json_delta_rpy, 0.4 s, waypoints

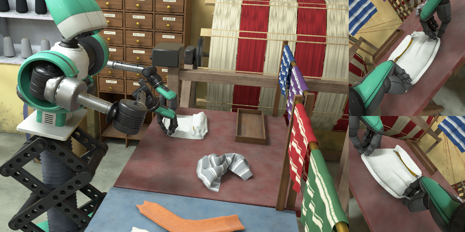R 420 136 814, 5 2 -100, 92 38 6, 0, tips 16 42 123, 21 56 125, 4 56 125, -13 52 122, -28 54 109. L 403 332 816, 5 -3 -100, -91 40 -6, 0, tips 15 -39 125, 21 -54 126, 4 -52 125, -13 -47 122, -28 -49 110. Base. Camera 563 -1357 1513, -7 92 -39, 100 9 3

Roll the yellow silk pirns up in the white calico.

{"right": {"position": {"x": 2.4, "y": 0.8, "z": 7.6}, "rotation": {"roll": -0.1, "pitch": -0.1, "yaw": -0.1}, "thumb": {"thumb_x": 1.8, "thumb_y": 14.7, "thumb_z": -5.8}, "index": {"index_x": -0.2, "index_y": -9.6, "index_z": -3.3}, "middle": {"middle_x": 0.5, "middle_y": -4.1, "middle_z": -1.8}, "ring": {"ring_x": 0.0, "ring_y": -0.1, "ring_z": 0.0}, "little": {"little_x": 0.0, "little_y": -1.0, "little_z": 0.0}}, "left": {"position": {"x": 1.8, "y": 0.4, "z": 5.1}, "rotation": {"roll": -0.1, "pitch": -0.1, "yaw": 0.0}, "thumb": {"thumb_x": 0.1, "thumb_y": -10.4, "thumb_z": -3.1}, "index": {"index_x": -0.7, "index_y": 7.7, "index_z": -2.5}, "middle": {"middle_x": 0.2, "middle_y": 2.4, "middle_z": -1.2}, "ring": {"ring_x": 0.0, "ring_y": -0.7, "ring_z": 0.1}, "little": {"little_x": 0.0, "little_y": -0.8, "little_z": -0.1}}, "base": {"forward": -0.1, "left": 0.2, "turn_left": 0.0}}
